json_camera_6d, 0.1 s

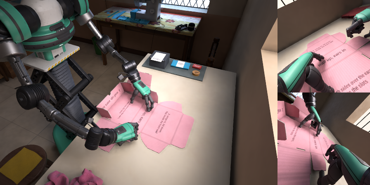R -41 205 792, 25 58 77, 77 -61 21, 32, tips 14 14 108, 16 79 107, 6 44 74, -10 40 66, -21 39 60. L 11 71 946, -10 88 46, -84 -32 43, 96, tips 15 11 122, 24 -104 125, 6 -104 125, -10 -40 67, -21 -39 60. Base. Camera 697, 0 -75 -66
{"right": {"position": [-0.041, 0.205, 0.792], "rotation": [-0.594, -0.540, 0.596, 0.765, -0.608, 0.211], "gripper": 0.032, "thumb": [0.014, 0.014, 0.108], "index": [0.016, 0.079, 0.107], "middle": [0.006, 0.044, 0.074], "ring": [-0.010, 0.040, 0.066], "little": [-0.021, 0.039, 0.060]}, "left": {"position": [0.011, 0.071, 0.946], "rotation": [-0.527, 0.350, -0.774, -0.844, -0.319, 0.431], "gripper": 0.096, "thumb": [0.015, 0.011, 0.122], "index": [0.024, -0.104, 0.125], "middle": [0.006, -0.104, 0.125], "ring": [-0.010, -0.040, 0.067], "little": [-0.021, -0.039, 0.060]}, "base": [0.000, 0.000, 0.000]}

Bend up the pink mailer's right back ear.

{"right": {"position": [-0.035, 0.188, 0.789], "rotation": [-0.594, -0.545, 0.591, 0.760, -0.621, 0.192], "gripper": 0.031, "thumb": [0.016, 0.015, 0.108], "index": [0.016, 0.077, 0.107], "middle": [0.006, 0.044, 0.074], "ring": [-0.010, 0.040, 0.067], "little": [-0.021, 0.039, 0.060]}, "left": {"position": [0.010, 0.081, 0.957], "rotation": [-0.525, 0.353, -0.774, -0.844, -0.328, 0.423], "gripper": 0.085, "thumb": [0.012, 0.005, 0.123], "index": [0.024, -0.104, 0.125], "middle": [0.005, -0.101, 0.126], "ring": [-0.010, -0.039, 0.067], "little": [-0.021, -0.039, 0.060]}, "base": [0.000, 0.000, 0.000]}
